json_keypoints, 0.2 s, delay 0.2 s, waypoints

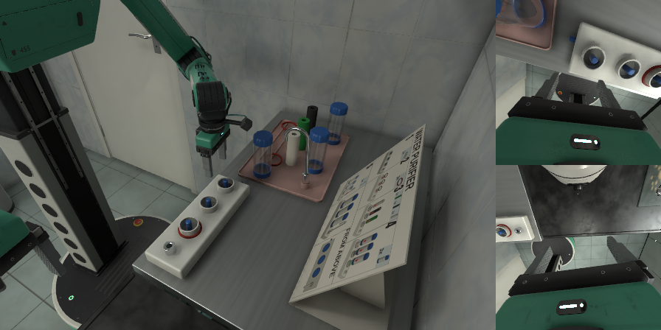R 465 -433 1065, 0 0 -100, 0 -100 0, 110. L 460 94 899, -1 0 -100, 0 -100 0, 76. Base. Camera 798 -483 1429, -30 72 -63, 93 38 -1
{"right": {"points": [465.6, -433.5, 1185.4, 465.4, -368.3, 1065.5, 465.4, -498.3, 1065.2]}, "left": {"points": [461.0, 94.1, 1019.0, 460.3, 45.6, 899.1, 459.9, 141.8, 898.8]}, "base": [0.0, 0.0, 0.000]}

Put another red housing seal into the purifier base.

{"right": {"points": [465.7, -432.7, 1185.4, 465.6, -367.6, 1065.5, 465.6, -497.6, 1065.4]}, "left": {"points": [463.0, 191.7, 1015.0, 462.9, 143.7, 894.9, 462.9, 239.9, 895.0]}, "base": [-0.2, -0.3, 0.000]}
